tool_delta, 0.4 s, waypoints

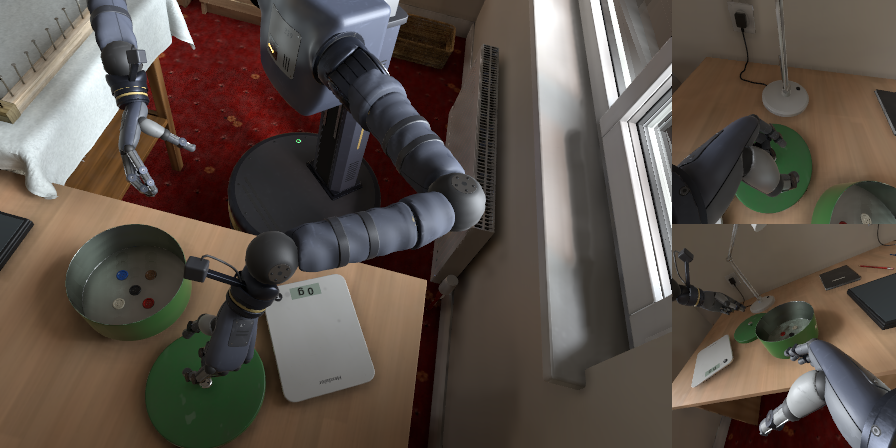R -227 730 568, 76 56 -34, -48 12 -87, 96, tips 15 -12 123, 21 106 124, 4 106 125, -13 107 122, -28 104 102. L -130 722 205, -62 78 9, -14 -22 97, 26, tips 15 -18 124, 15 -76 126, 6 -44 74, -10 -40 66, -22 -39 59. Camera 842, 12 84 53, 99 -14 0

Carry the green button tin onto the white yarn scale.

R501500500500500500500 L556574498445509514499t500500500i500500500m500500500r500500500l501500500
